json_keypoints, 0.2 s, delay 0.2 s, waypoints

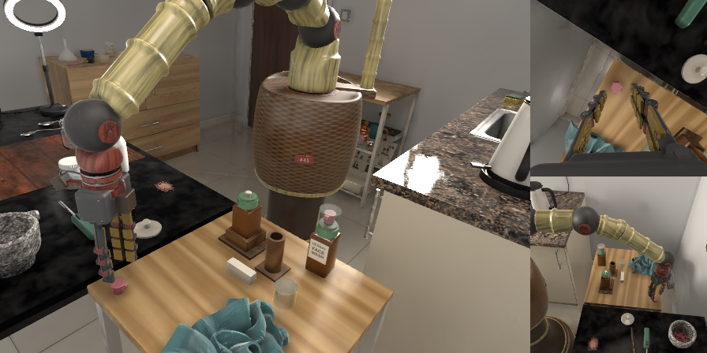R 724 -361 73, -1 0 -100, -100 4 1, 50. Base. Camera 1220 -60 553, -89 -5 -46, -10 99 8
{"arm": {"points": [725.3, -361.5, 193.2, 758.8, -362.6, 72.7, 688.8, -359.6, 73.6]}, "base": [0.0, 0.0, 0.000]}

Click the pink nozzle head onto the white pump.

{"arm": {"points": [726.9, -364.3, 190.9, 762.4, -362.9, 71.1, 692.4, -365.4, 70.8]}}
